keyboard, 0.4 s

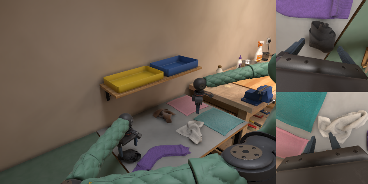R 393 723 1142, 0 100 0, -26 0 -97, 44. L -108 789 846, 0 100 0, -70 0 -71, 110. Camera 856, -3 43 90, 100 6 0

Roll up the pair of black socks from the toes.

L> a1 f28
